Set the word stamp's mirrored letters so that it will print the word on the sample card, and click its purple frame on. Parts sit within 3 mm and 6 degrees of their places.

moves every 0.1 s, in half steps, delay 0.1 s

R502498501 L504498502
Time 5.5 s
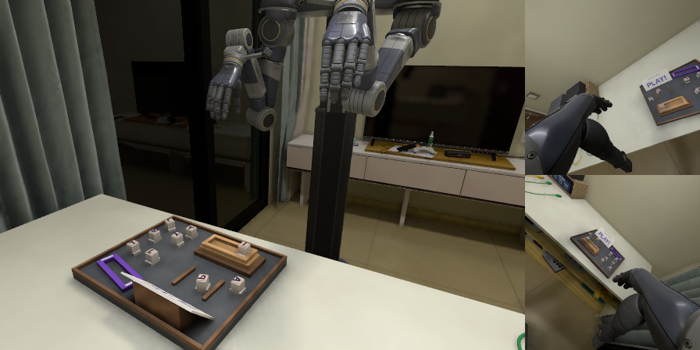C520 R476534477500600500469500405096t515488623i521606624m504606625r487607622l472604602e500547540 L531511391500600500531500595096t515512623i521394624m504394625r487393622l472396602e568519455

B503501500
R503500503 B510504500
B520508500
B531512500
L504504491 B540516500
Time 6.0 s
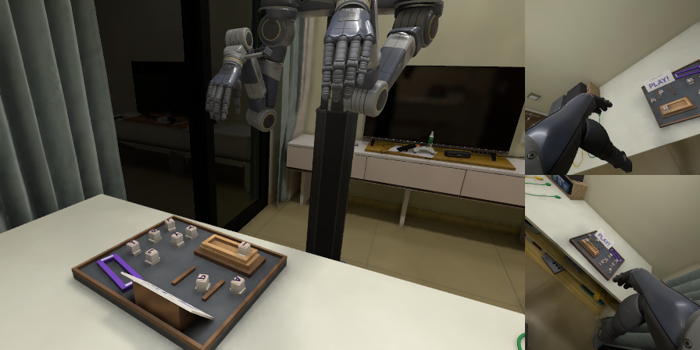C520 R476534472500600500469500405096t515488623i521606624m504606625r487607622l472604602e500547535 L531511386500600500531500595096t515512623i521394624m504394625r487393622l472396602e568519451

B546519500
B551521500
R502498501 B554521500
B554522500
B553521501
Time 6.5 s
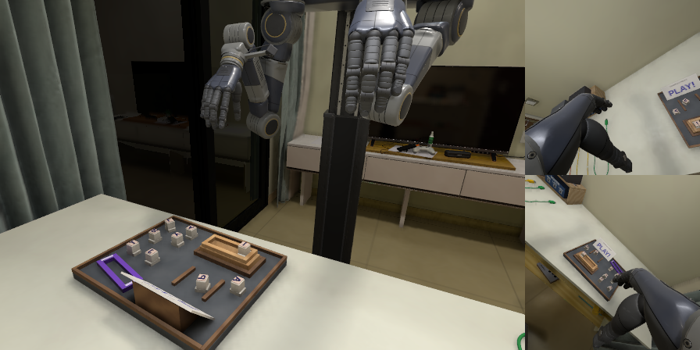C520 R478534441500600500469500405096t515488623i521606624m504606625r487607622l472604602e501547508 L533511355500600500531500595096t515512623i521394624m504394625r487393622l472396602e570519423

B551520501
L503498503 B546518500
B539516500
B531513500
B521509500
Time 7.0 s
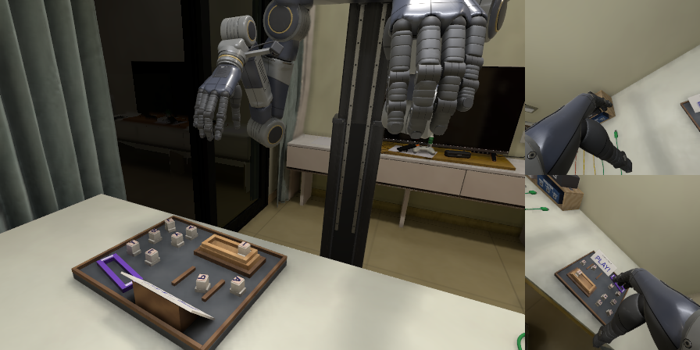C520 R480534414500600500469500405096t515488623i521606624m504606625r487607622l472604602e503547480 L535512328500600501531499595096t515512623i521394624m504394625r487393622l472396602e572519395

B511504500
hold
hold
hold
hold
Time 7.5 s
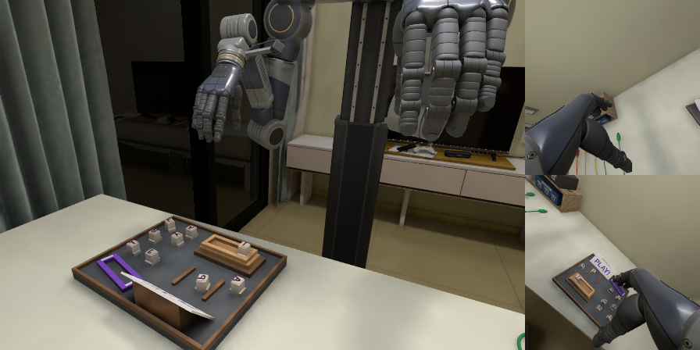C520 R480534411500600500469500405096t515488623i521606624m504606625r487607622l472604602e504547473 L535511325500600500531500595096t515512623i521394624m504394625r487393622l472396602e572519389

hold
hold
hold
hold
hold
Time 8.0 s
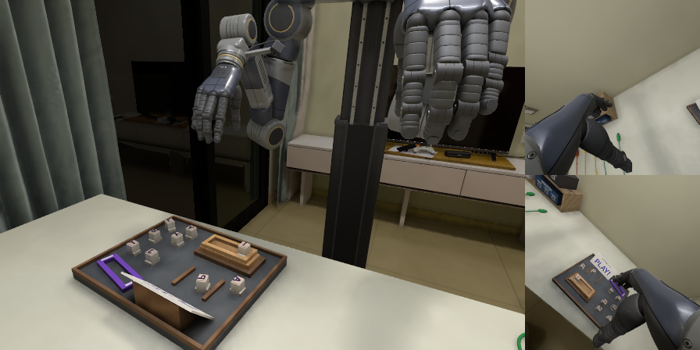C520 R480534410500600500469500405096t515488623i521606624m504606625r487607622l472604602e504547473 L535511324500600500531500595096t515512623i521394624m504394625r487393622l472396602e572519389

hold
Rm500499500
Ri498500500m500485500r500492501l500499501
Ri496500500m500453485r500462496l502480507
Ri495500500m501445465r502437471l505448498
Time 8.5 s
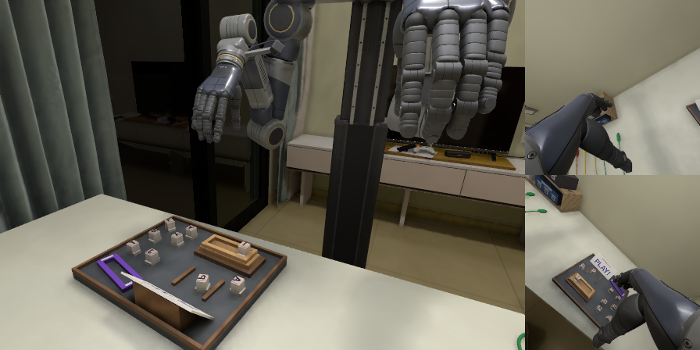C520 R480534410500600500469500405096t515488623i520606624m504597625r487602622l472603603e504547473 L535511324500600500531500595096t515512623i521394624m504394625r487393622l472396602e572519389

Rm502458453r502446450l507437471
Ri498500500m502482464r502473451l505458452
Rr501495472l502486464
Rl500500482
hold
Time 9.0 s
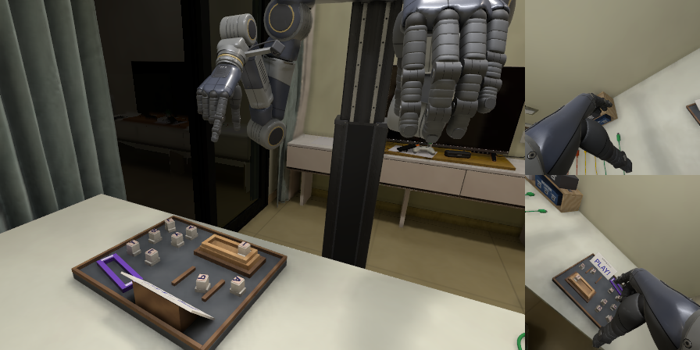C520 R480534410500600500469500405071t515488623i516605624m506544575r490540568l478538564e504547473 L535511324500600500531500595096t515512623i521394624m504394625r487393622l472396602e572519389

R500506500500496500500t500508501i500492501m500500499r500500499l501501496
R494518495500488500500t500512501i500489501e533506484
R486530492500478500500t500513501i500488501e546508475
R482540487500468500500t500513500i500487500e534506478
R476546485500464500500t500513500i500486500e512504488
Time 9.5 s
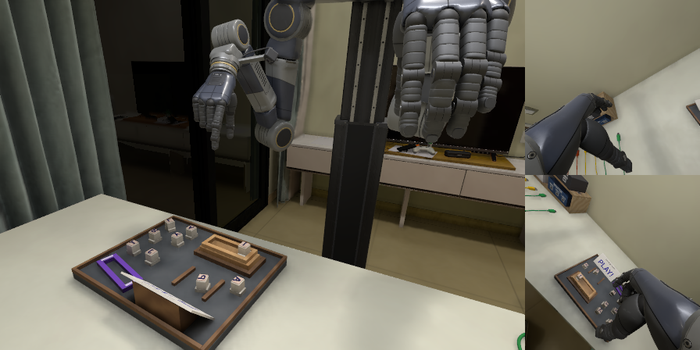C520 R478539409500600500480500402053t515500624i516593625m506544574r490540566l479539560e510548470 L535511324500600500531500595096t515512623i521394624m504394625r487393622l472396602e572519389

R474544484499462502500t500513500i500487500
R474542484499462502500t500513500i500487500
R474540484499462502500t500510500i500495500
R474540484500462500500t500502500i500495500
R474538484498462499500t500501500
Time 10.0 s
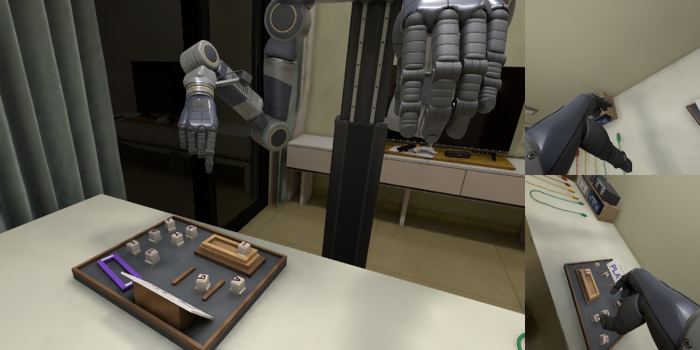C520 R470551404500600501516501401025t515519624i516575625m506544574r490540566l479539560e506548470 L535511324500600500531500595096t515512623i521394624m504394625r487393622l472396602e572519389

R476540485498462499500t500499500i500499500
R476540485499464502500t500509499i500492499m500500499r500501498l500500499
R476542485499462502500t500503500i499499500m500500501r500501500l500499500e440480512
R474544484500462500500t500508499i500493499m500500499r500500499l500500499e436476511
R474546484500464500500t500498500i500503500m500500501r500500501l500500501e441476500
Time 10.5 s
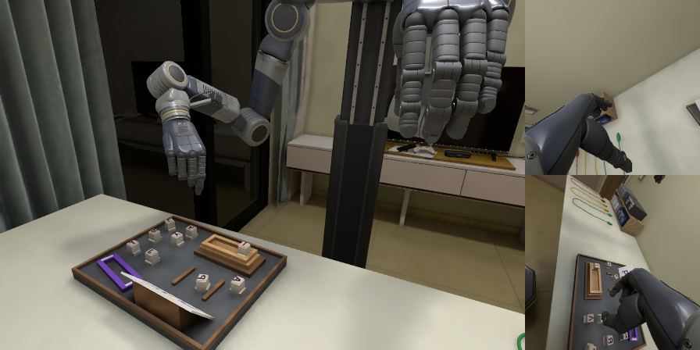C520 R463563399500600500550500414019t515523624i515570625m506544574r490540566l479539559e492544473 L535511324500600500531500595096t515512623i521394624m504394625r487393622l472396602e572519389

R477548483497462501500
R477554483497462501500
R474560484500462500500
R478558486500468500500
R484550491499476502500
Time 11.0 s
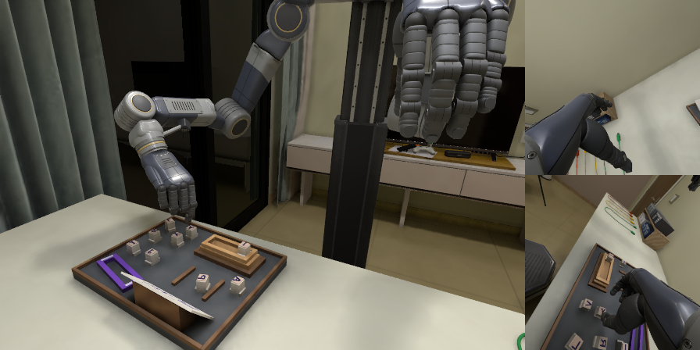C520 R455578394501600501577500437022t515521624i516572625m506544575r490540566l479539560e477537470 L535511324500600500531500595096t515512623i521394624m504394625r487393622l472396602e572519389

R493532497499486502500
R500512500
hold
hold
R502498501500500500500
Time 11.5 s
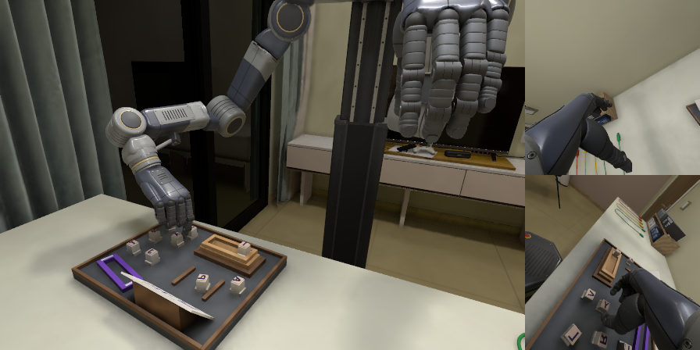C520 R454584393500600500583500444022t515521624i516573625m506544575r490540566l479539560e474535467 L535511324500600500531500595096t515512623i521394624m504394625r487393622l472396602e572519389

hold
hold
hold
hold
R505496502
hold
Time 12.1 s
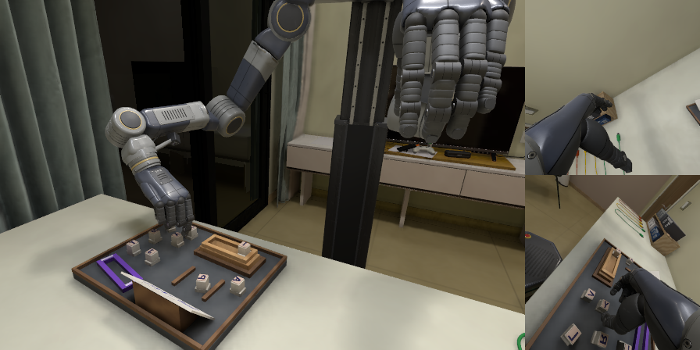C520 R453584393500600500583500444022t515521624i516573625m506544575r490540566l479539560e474535466 L535511324500600500531500595096t515512623i521394624m504394625r487393622l472396602e572519389

hold
hold
R501512503t500505500i500497500
R499524502
R502522501
R502516501t500503500i500497500
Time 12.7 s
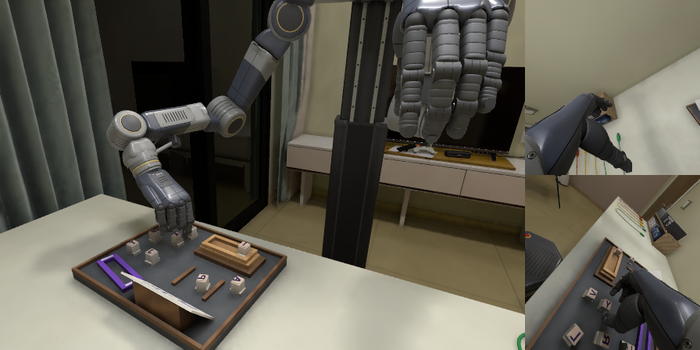C520 R454586393500600500583500444019t515523624i516571625m506544575r490540566l479539560e474536466 L535511324500600500531500595096t515512623i521394624m504394625r487393622l472396602e572519389

R502508501t500503500i499497500
R504502502
R504500502t500503500i500497500
Rt500503500i500496500
R502498501t500503500
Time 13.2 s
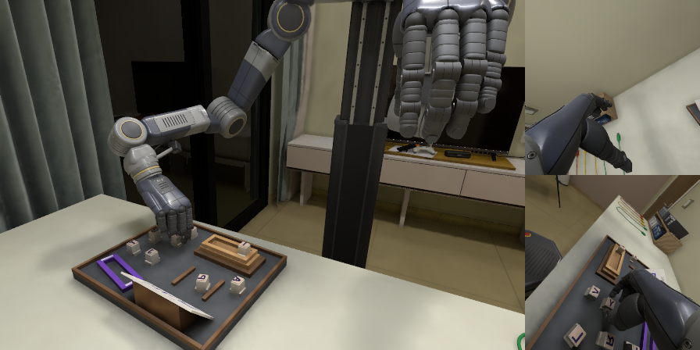C520 R454589393500600500583500444012t515529624i515567625m506544575r490540566l479539560e475536466 L535511324500600500531500595096t515512623i521394624m504394625r487393622l472396602e572519389

R502494501t500503500i500496500
R502482501t499503500i500496500
R504472502500502500500t499503500i500496500
R514470498501514503500t500499500i500499500
R526472492503528503500t501504499i501496499m500500499r500500499l500500499e523514517
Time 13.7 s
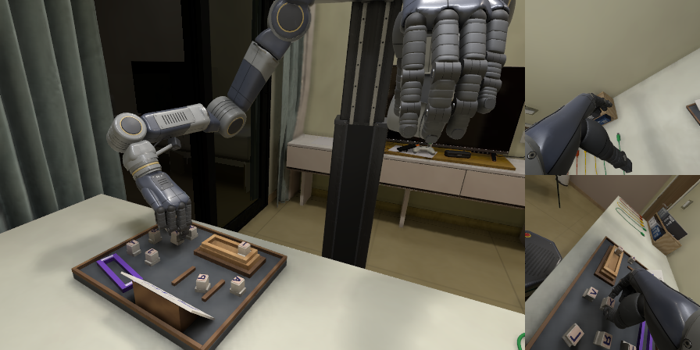C520 R454586393500600500582500443006t515532624i515563625m506544575r490540566l479539560e474536466 L535511324500600500531500595096t515512623i521394624m504394625r487393622l472396602e572519389

R529476489505534504500t502510497i502491497m500500497r500500497l501500497
R529480489505536504500t502514496i502487496
R529486489505536504500m500500497r500500497l501501497
R529488489505534504500t501513496m500500497r500500497l501500497
R529488489503534503500i502488496m500500497
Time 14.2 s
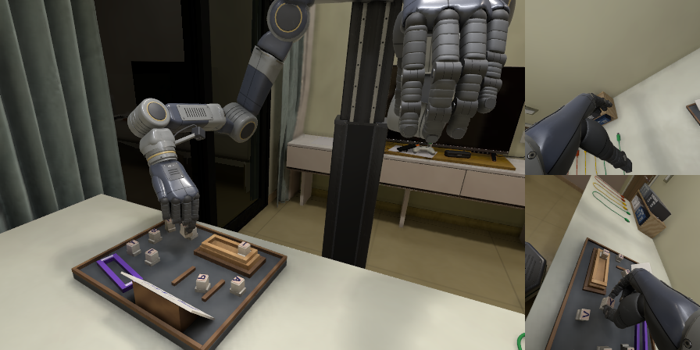C520 R460581390497600504561505421004t516533624i516561625m506544572r490540563l479539557e483541470 L535511324500600500531500595096t515512623i521394624m504394625r487393622l472396602e572519389

R529490489503534503500m500500497r500500497l500500498
R529492489505534502500m500500497r500500497l500500498
R527492488505536502500
R527492488505536502500m500500497r500501497l500501498
R529494489505534502500
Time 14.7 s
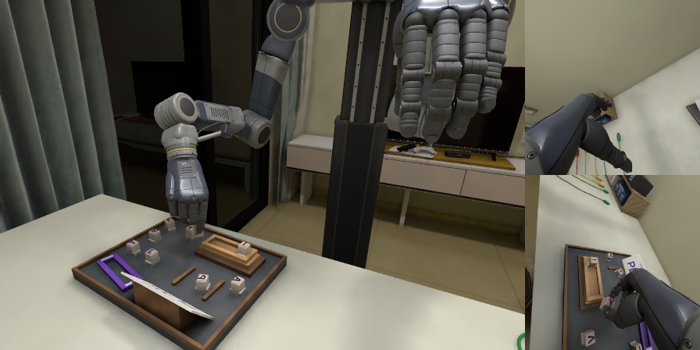C520 R467579387497599510532510406004t515533624i516561625m507544567r490540559l479539553e495545469 L535511324500600500531500595096t515512623i521394624m504394625r487393622l472396602e572519389

R529494489505534502500m500500497
R529494489504534500500
R527496488504534500500m500501498r500501499l500501499
R526496490506536501500
R528496491506536501500
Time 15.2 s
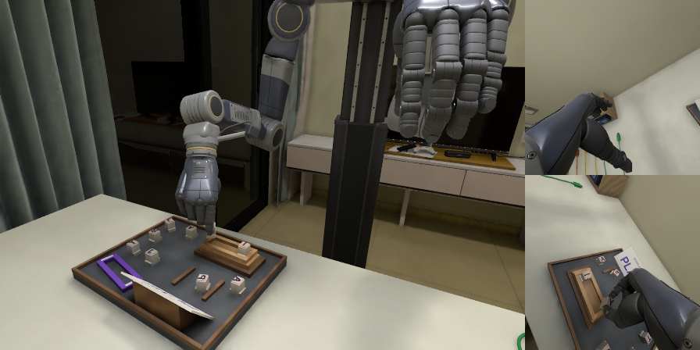C520 R474577384500599515500515401004t515533624i516561625m507544564r490541557l478541552e503547467 L535511324500600500531500595096t515512623i521394624m504394625r487393622l472396602e572519389

R526496490504534500500t502513496r499501499
R527496488504534500500
R526496490505534498500
R526496490505536498500e475496491
R525496489505534498500
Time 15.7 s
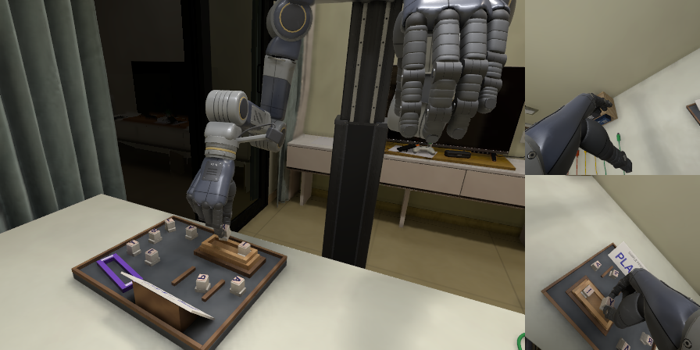C520 R482577381507598519469521407004t516533624i516561625m507545563r490542556l478542551e504548465 L535511324500600500531500595096t515512623i521394624m504394625r487393622l472396602e572519389

R521496492504526500500
R515496496503518499500
R509498500501510498500
hold
hold
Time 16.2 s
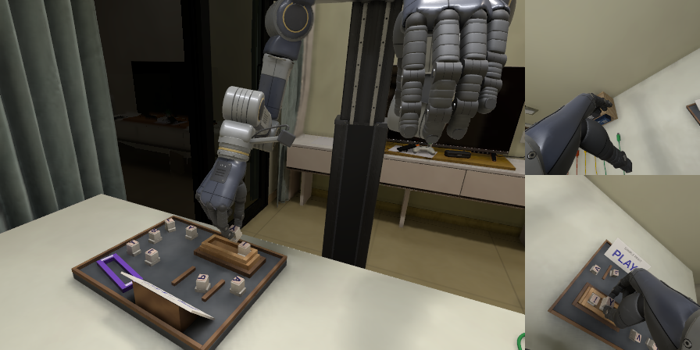C520 R486576378512597521450524417004t516533624i516561625m507545563r490542556l478542551e500547463 L535511324500600500531500595096t515512623i521394624m504394625r487393622l472396602e572519389

R501498503500500500500
hold
R501506503
R503518503497502503500
R503524503
R503522503
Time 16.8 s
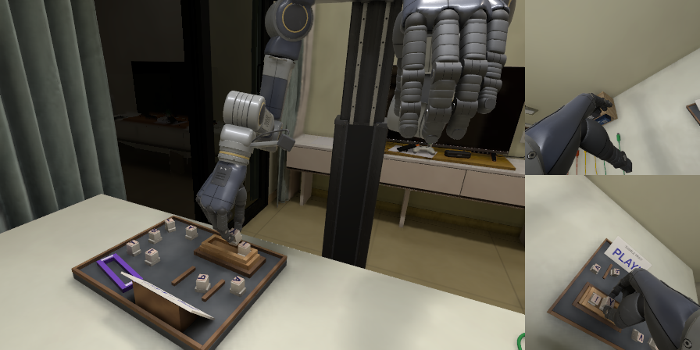C520 R486579379512597519449523417004t516533624i516561625m507545563r490542556l478542551e503547464 L535511324500600500531500595096t515512623i521394624m504394625r487393622l472396602e572519389

R502516501
R503512499
R503508499495500502500
R504506502489500506500
R506502505482500510500
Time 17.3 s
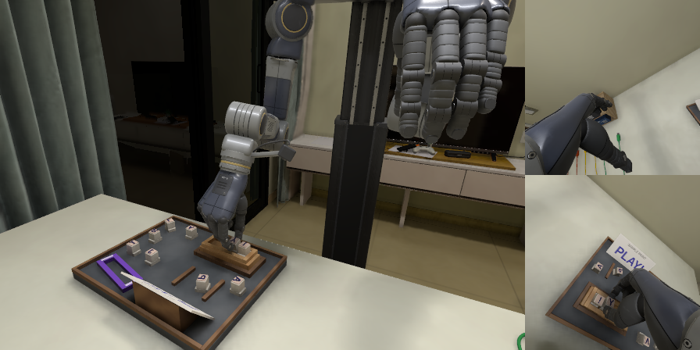C520 R486583378511598517448520417004t516533624i516561625m507545563r490542556l478542551e507548465 L535511324500600500531500595096t515512623i521394624m504394625r487393622l472396602e572519389

R508502506478500514500
R508504506478502514500
R508506506482500511500e605478506
R507506508487500509500
hold
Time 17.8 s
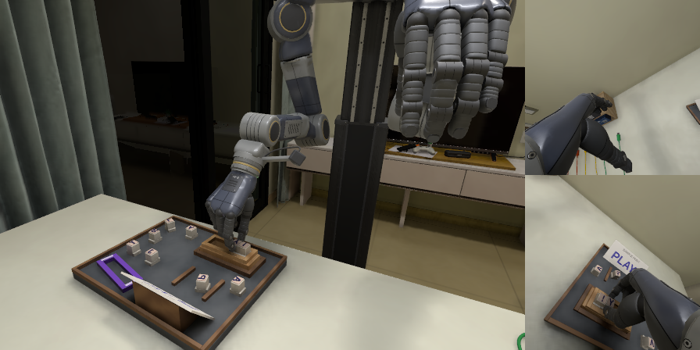C520 R487584379500600499447499415004t516533624i516561625m507545563r490542556l478542551e537545468 L535511324500600500531500595096t515512623i521394624m504394625r487393622l472396602e572519389

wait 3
R501502503t501510497i501491497
Rt500503499i500497499
Rt500499500i500501500
R502500501t500498500i500502500
R502496501t500497500i500503500
R501488503t500496500i500504500
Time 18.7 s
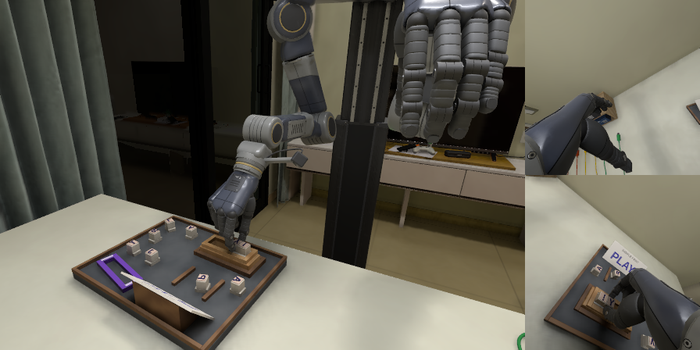C520 R488584379499600498447497415007t516532624i516563625m507545563r490542556l478542551e541544469 L535511324500600500531500595096t515512623i521394624m504394625r487393622l472396602e572519389

R499476502t500491500i500509500m500498503r500500503l500499501
R502468501500498500500t500492500m500498507r500499504l501498505
R502474495500484500500t499494500i499505500m500498508r500498507l500499504
R504486486500470500500i499502500m500500506r500500504l500499503
R500492485500464500500m500501505r500500504l500500502
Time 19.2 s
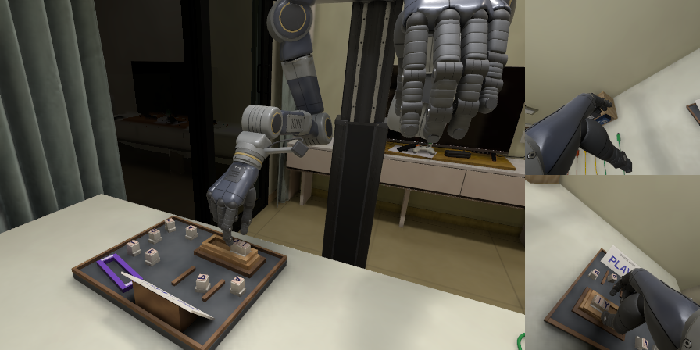C520 R488579379499600498451498413020t515522624i516572625m507543569r490541560l478540555e538545469 L535511324500600500531500595096t515512623i521394624m504394625r487393622l472396602e572519389

R500496485500464500500t500499500r500500502
R503496484500464500500r500500502l501500502
R505496485501462498500r500500502
R503496484500462500500l501500502
R503498484500464500500r500499501
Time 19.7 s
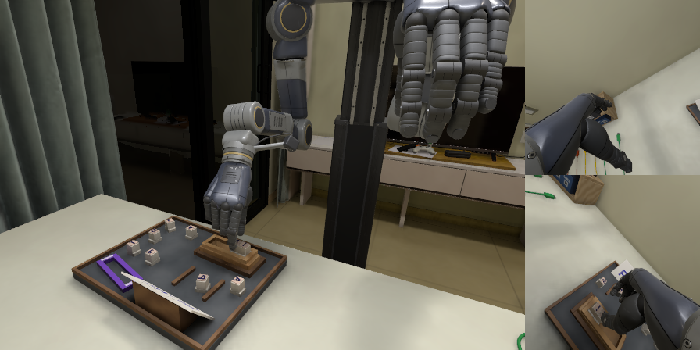C520 R488578374500600498484498401022t515521624i515573625m507544574r490541565l478540558e523548468 L535511324500600500531500595096t515512623i521394624m504394625r487393622l472396602e572519389

R505500485500464500500r500499501
R503500484500464500500l500500501
R503500484500464500500e424492488
R505502485501464498500
R503502484500464500500
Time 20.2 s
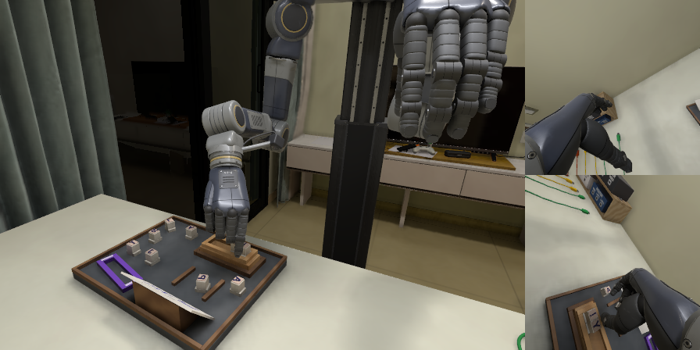C520 R489578369500600499518499402022t515521624i515573625m507544574r490540566l479539559e505548465 L535511324500600500531500595096t515512623i521394624m504394625r487393622l472396602e572519389

R504502482500464500500
R505502485500464500500
R505502485500464500500
R505504485500464500500
R503506484500464500500
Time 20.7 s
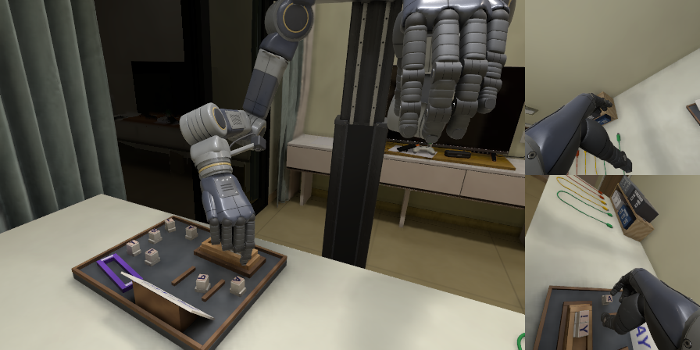C520 R489579364500600500550500414022t515521624i515573625m507544574r490540566l478539559e488543459 L535511324500600500531500595096t515512623i521394624m504394625r487393622l472396602e572519389

R503508484500464500500
R503508484500464500500
R505510485500464500500
R505514485500464500500
R506514487500472500500
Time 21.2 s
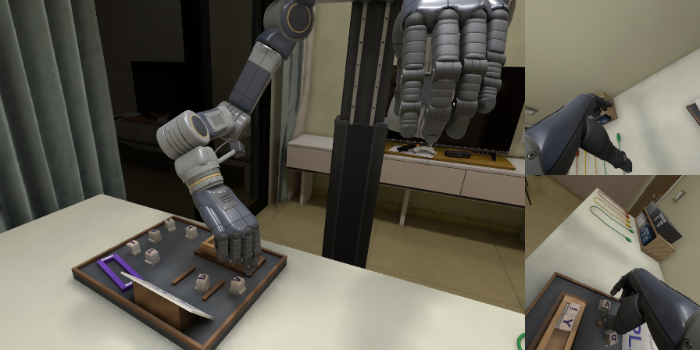C520 R490582359500600500577500436022t515521624i515573625m507544574r490540566l478539559e478537449 L535511324500600500531500595096t515512623i521394624m504394625r487393622l472396602e572519389

R503510493500482500500
R502504496498490499500
hold
R501498503499500502500
hold
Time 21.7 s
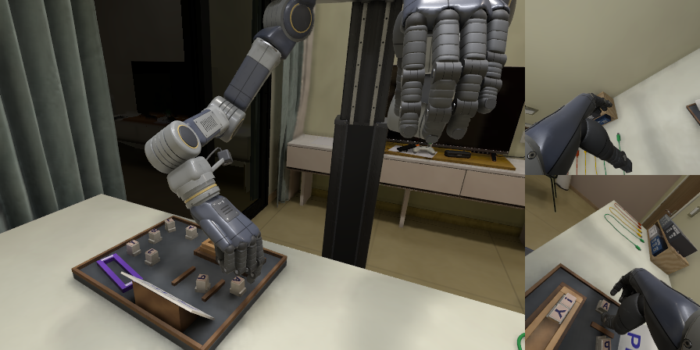C520 R490584357501600500586499449022t515521624i515573625m507544574r490540566l478539559e475533443 L535511324500600500531500595096t515512623i521394624m504394625r487393622l472396602e572519389

hold
R502512501t500503500i500497500
R502524501t500504500i500496500
R504522502t500504500i500496500
R502516501t500504500i500496500
